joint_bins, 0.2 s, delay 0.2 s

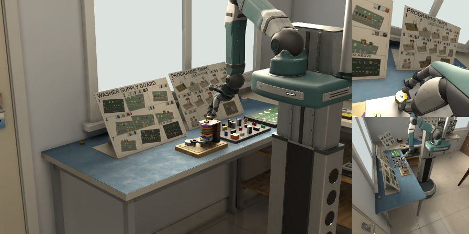R joints 102 57 125 -43 30, -10 -460 916, 27 -19 -94, -58 -81 0, 5, tips 15 33 126, 25 62 127, 7 43 74. Torso joints 827. Base. Camera 1511 1177 1625, -60 -74 -31, -78 63 -1

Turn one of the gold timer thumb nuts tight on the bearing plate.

128 127 129 129 128 0 128 128 128 128 128 128 128 128 128 128 128 128 128
